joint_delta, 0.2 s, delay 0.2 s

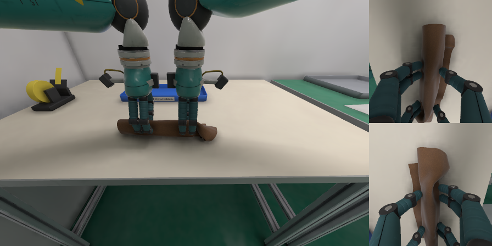R joints 95 33 -86 88 86 -75 -103, 470 -7 33, 1 1 -100, -100 2 -1, 32, tips 0 -26 145, 12 24 147, -12 24 147. L joints 79 43 -67 96 -106 89 67, 475 102 32, 1 2 -100, 100 -2 1, 32, tips 0 26 145, 12 -24 146, -12 -24 146. Torso joints 460. Base. Head 0 34. Camera 195 0 224, 83 0 -56, 0 -100 0

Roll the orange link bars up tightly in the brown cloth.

R498500499500498501500504t500499500i500503500m500502500 L499499499500499499500503t500499499i500500500m500501500 B500500500
